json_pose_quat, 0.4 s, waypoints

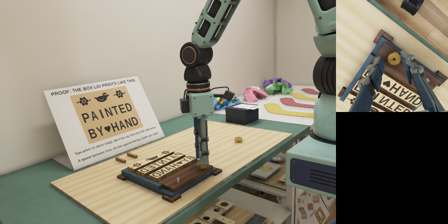R 345 145 76, 1 0 -100, -78 63 -1, 37. Base. Camera -134 728 379, 70 -68 -22, -71 -70 -8
{"arm": {"position": [0.345, 0.145, 0.076], "rotation": [0.002, -0.431, 0.902, -0.003], "gripper": 0.037}, "base": [0.000, 0.000, 0.000]}

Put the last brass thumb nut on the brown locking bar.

{"arm": {"position": [0.362, 0.065, 0.081], "rotation": [0.002, -0.620, 0.785, -0.003], "gripper": 0.042}}
